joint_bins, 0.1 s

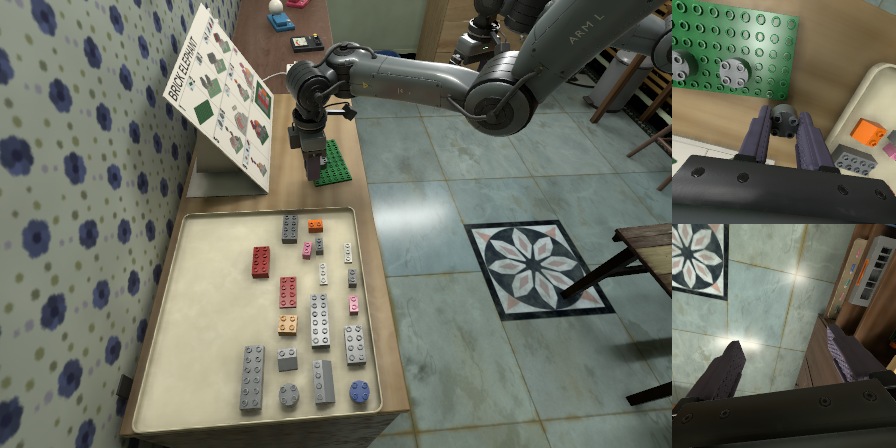R joints 15 -9 -31 78 7 -95 26, 463 7 127, 0 0 -100, 0 100 0, 94. L joints 16 1 31 71 60 -81 -14, 406 480 59, 0 0 -100, -97 24 0, 30. Torso joints 657. Base. Camera -139 708 609, 54 -29 -79, -45 -89 3

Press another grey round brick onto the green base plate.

128 128 128 128 128 128 128 255 138 124 125 117 128 135 137 0 128 128 128 128
